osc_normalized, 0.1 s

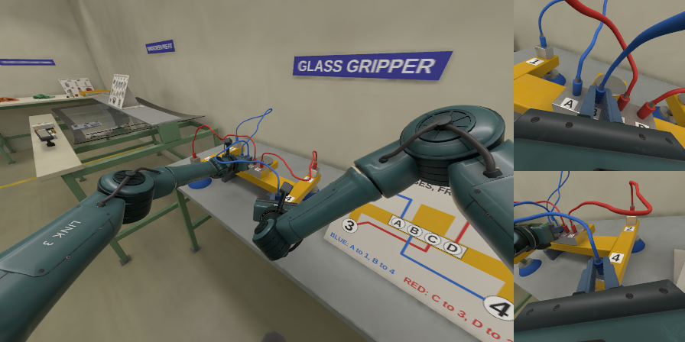R 540 -24 168, 95 -9 -29, -10 -99 -1, 15. L 810 105 162, 88 -40 -26, -42 -91 -1, 15. Base. Camera 120 7 522, 85 7 -52, 8 -100 0

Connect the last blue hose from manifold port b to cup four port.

[0.000, 0.000, 0.000, 0.000, 0.000, 0.000, 0.46, 0.000, 0.000, 0.000, 0.000, 0.000, 0.000, 0.53, 0.000, 0.000, 0.000]
